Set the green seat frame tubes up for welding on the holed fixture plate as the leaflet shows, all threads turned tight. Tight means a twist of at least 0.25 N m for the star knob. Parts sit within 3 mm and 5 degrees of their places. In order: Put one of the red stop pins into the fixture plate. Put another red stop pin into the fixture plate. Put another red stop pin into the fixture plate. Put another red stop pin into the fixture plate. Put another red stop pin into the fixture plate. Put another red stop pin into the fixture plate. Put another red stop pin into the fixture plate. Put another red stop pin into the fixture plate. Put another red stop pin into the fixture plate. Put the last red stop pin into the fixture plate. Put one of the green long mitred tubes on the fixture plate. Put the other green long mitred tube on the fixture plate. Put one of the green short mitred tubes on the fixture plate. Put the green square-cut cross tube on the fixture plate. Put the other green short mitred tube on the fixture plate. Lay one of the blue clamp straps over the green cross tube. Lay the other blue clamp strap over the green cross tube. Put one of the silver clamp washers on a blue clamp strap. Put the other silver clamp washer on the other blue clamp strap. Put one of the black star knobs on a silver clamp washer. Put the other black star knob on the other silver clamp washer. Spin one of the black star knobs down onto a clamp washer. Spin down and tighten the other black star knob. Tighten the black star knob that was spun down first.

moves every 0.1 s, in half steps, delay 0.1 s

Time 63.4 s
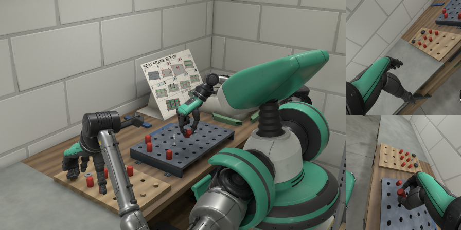C523 R516666590502600494408499460008t515531623i515563625m507545563r490543556l478542551e618633604 L451635459500600500562500422096t515512623i521394624m504394625r487393622l472396602e498637381

R498500499470520493500
R498500499469520495500
R501500498469520495500
R501500498469518495500
R499500497469518495500
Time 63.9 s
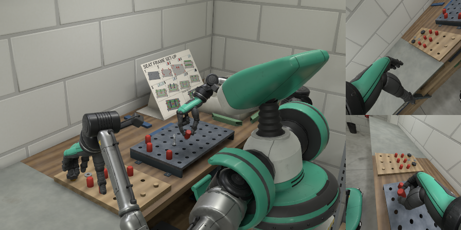C523 R516666589504594467403496477008t515531623i515563625m507545563r490543556l478542551e619634604 L451635459500600500562500422096t515512623i521394624m504394625r487393622l472396602e498637381

R499502497469520495500
R501504498469520495500
R502504501469520495500
R502504501469520495500
R501506498471520496500
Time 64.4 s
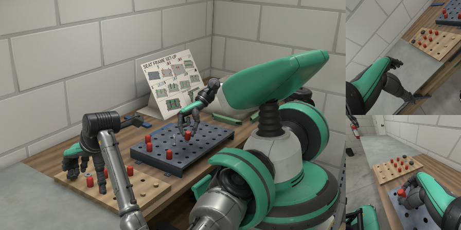C523 R515666588499580440400496497008t515531623i515563625m507545563r490543556l478542551e622636603 L451635459500600500562500422096t515512623i521394624m504394625r487393622l472396602e498637381

R501512498472518497500
R500522496475514496500
R500538496483510498500
R500550496
R500540496500500500500
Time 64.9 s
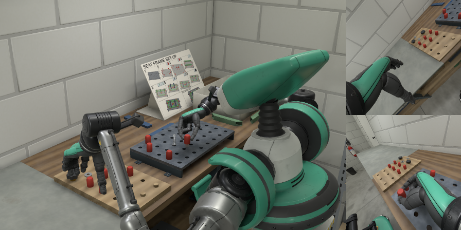C523 R515671586491564424401500512008t515531623i516563625m507545563r490543556l478542551e626639602 L451635459500600500562500422096t515512623i521394624m504394625r487393622l472396602e498637381

R499520497
R500506500
R502504501
hold
R500502500
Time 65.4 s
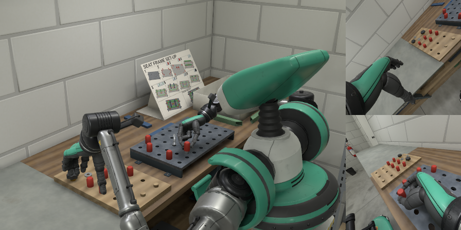C523 R515678586491564424401500512008t515531623i516563625m507545563r490543556l478542551e625640602 L451635459500600500562500422096t515512623i521394624m504394625r487393622l472396602e498637381

hold
hold
R500500500
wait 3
R502500501
R502506501
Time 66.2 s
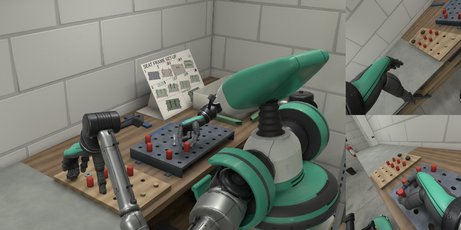C523 R515678586491564424401500512008t515531623i516563625m507545563r490543556l478542551e625640602 L451635459500600500562500422096t515512623i521394624m504394625r487393622l472396602e498637381

R501510503
R501510503
R501508503
R501510503
R502510501t504526490
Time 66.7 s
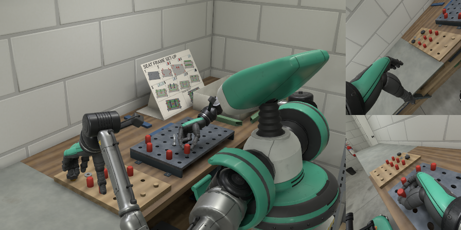C523 R515681587491564424401500512008t515531623i516563625m507545563r490543556l478542551e625641602 L451635459500600500562500422096t515512623i521394624m504394625r487393622l472396602e498637381

R500510500
R500510500
R500510500
R500510500
R500510500
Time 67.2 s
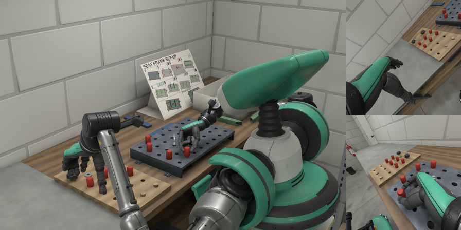C523 R515684587491564424401500512008t515531623i516563625m507545563r490543556l478542551e625642602 L451635459500600500562500422096t515512623i521394624m504394625r487393622l472396602e498637381

R500508500
R500506500
R500506500
R500504500
hold
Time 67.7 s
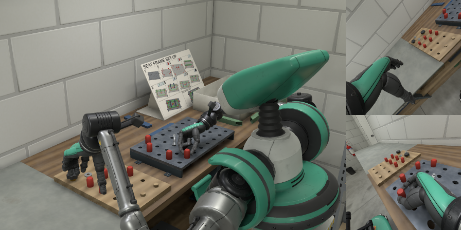C523 R515686587491564424401500512008t516530624i516563625m507545563r490543556l478542551e624642602 L451635459500600500562500422096t515512623i521394624m504394625r487393622l472396602e498637381

R500502500501500498500
hold
hold
Rt502523492i503478491
Rt501510497i501491497
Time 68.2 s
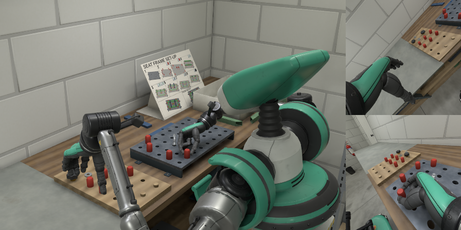C523 R515686587491564424401501512008t516530624i516563625m507545563r490543556l478542551e624642602 L451635459500600500562500422096t515512623i521394624m504394625r487393622l472396602e498637381

R500500500t500499500i501500500
R500494500t500499500i500501500e500492500
R500474500t500498500i500502500e504486500
R501454498t500499500i500502500
R503444499t500496500i500504500m500500501
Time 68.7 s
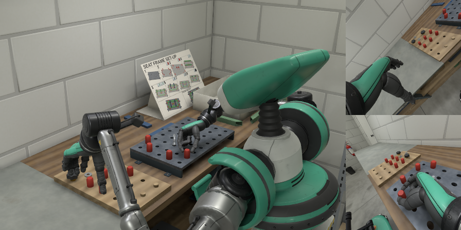C523 R515683587491565424401501512012t515528624i515565625m507545563r490543556l478542551e624641602 L451635459500600500562500422096t515512623i521394624m504394625r487393622l472396602e498637381

R502444501t500493500i500507500m500499505r500499502l500500503
R502466501t500493500i500507500m500500506r500498506l501498505
Rm500500506r500498504l501497506
Rm500500506r500498507l500499503
Rl500500502
